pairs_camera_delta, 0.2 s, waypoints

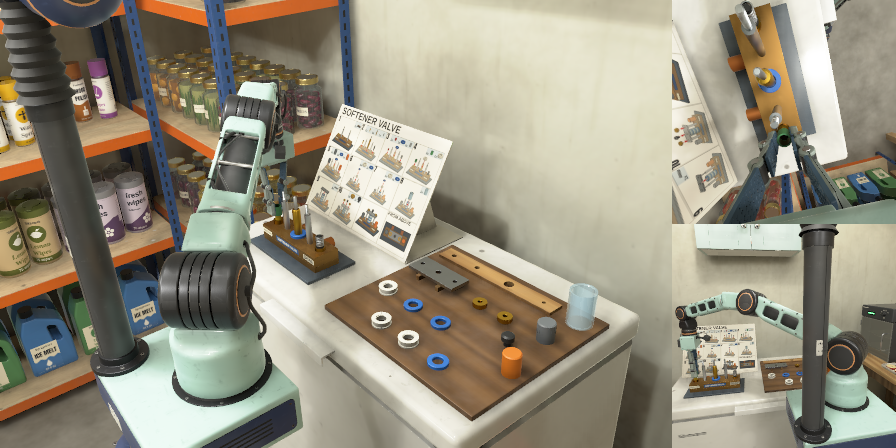R -147 -48 1581, 5 89 45, -81 30 -51, 21. Base. Camera 784, -7 -88 -46

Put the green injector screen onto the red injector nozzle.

position x=+0 y=+6 z=+3 grip=-21 | base forward=+0 left=+0 turn_left=+0.0
